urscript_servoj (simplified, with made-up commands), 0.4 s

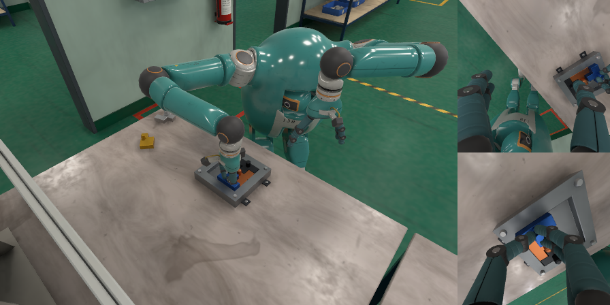R joints 93 90 -67 114 -74 93 35, 406 -325 73, -20 0 -98, -96 -18 19, 1, tips 0 -5 144, 12 9 146, -12 18 146. L joints 133 31 -74 84 -68 96 -6, 433 -75 220, 0 0 -100, 0 -100 0, 126, tips 0 75 145, 12 -74 147, -12 -74 147. Torso joints 414. Base. Camera 1020 -411 763, -72 10 -68, 15 99 -1
right: servoj([1.6159, 1.5764, -1.1725, 1.9894, -1.2882, 1.6176, 0.6183])
right: rq_move(253)
right: set_thumb([0.000, -0.005, 0.144])
right: set_index([0.012, 0.009, 0.146])
right: set_middle([-0.012, 0.018, 0.146])
left: servoj([2.3235, 0.5467, -1.2984, 1.4681, -1.1884, 1.6744, -0.1085])
left: rq_move(0)
left: set_thumb([0.000, 0.075, 0.145])
left: set_index([0.012, -0.074, 0.147])
left: set_middle([-0.012, -0.074, 0.147])
set_torso([0.414])
set_base([0.000, 0.000, 0.0000])

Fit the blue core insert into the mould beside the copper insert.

right: servoj([1.5880, 1.5648, -1.1831, 1.9928, -1.3134, 1.5869, 0.6209])
right: rq_move(255)
right: set_thumb([0.000, 0.009, 0.136])
right: set_index([0.012, 0.004, 0.144])
right: set_middle([-0.012, -0.002, 0.138])
left: servoj([2.3232, 0.5477, -1.2982, 1.4701, -1.1882, 1.6739, -0.1075])
set_base([0.000, 0.000, -0.0001])
